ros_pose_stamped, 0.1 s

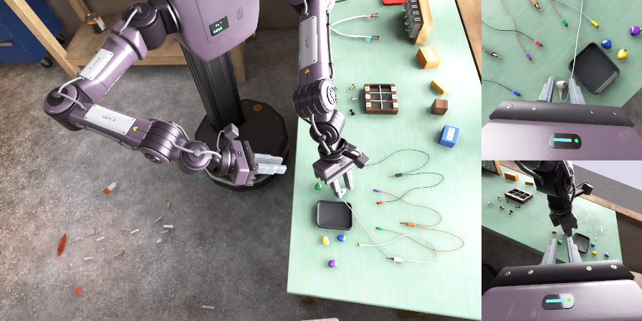R 586 -184 144, 46 77 -45, 89 -37 29, 20. L 702 -61 21, 43 -2 -90, -5 -100 0, 29. Camera 868 -389 783, -48 19 -86, 59 79 -15
right_pose: {position: {x: 0.5861, y: -0.1838, z: 0.1437}, orientation: {x: -0.662, y: -0.534, z: -0.494, w: 0.181}}
right_gripper: {position: 0.0202}
left_pose: {position: {x: 0.7016, y: -0.0615, z: 0.0207}, orientation: {x: 0.974, y: -0.025, z: 0.223, w: 0.006}}
left_gripper: {position: 0.0285}

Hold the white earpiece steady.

right_pose: {position: {x: 0.5861, y: -0.1835, z: 0.1438}, orientation: {x: -0.662, y: -0.534, z: -0.494, w: 0.181}}
left_pose: {position: {x: 0.7016, y: -0.0612, z: 0.0131}, orientation: {x: 0.974, y: -0.025, z: 0.223, w: 0.005}}
